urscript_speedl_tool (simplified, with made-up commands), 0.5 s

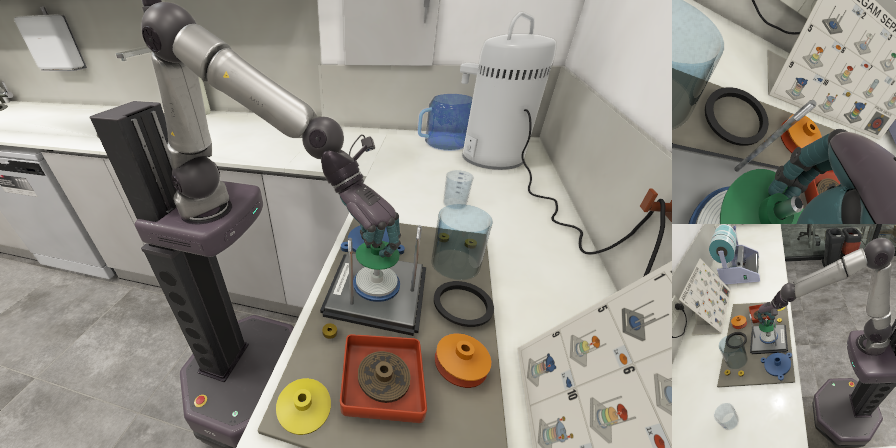R 65 428 529, 2 100 -1, 75 -2 -66, 21, tips 14 28 124, 23 63 125, 7 63 125, -10 43 56, -22 42 51. Base. Camera 567, -3 57 82, 100 5 0

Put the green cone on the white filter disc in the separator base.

speedl(in_tool([-0.001, -0.003, 0.078, 0.00, 0.00, 0.00]), a=5)
rq_move(240)
set_thumb([0.000, 0.000, 0.000])
set_index([0.000, 0.000, 0.000])
set_middle([0.000, 0.000, 0.000])
set_ring([0.000, 0.000, 0.000])
set_little([0.000, 0.000, 0.000])
set_base([0.000, 0.000, 0.000])
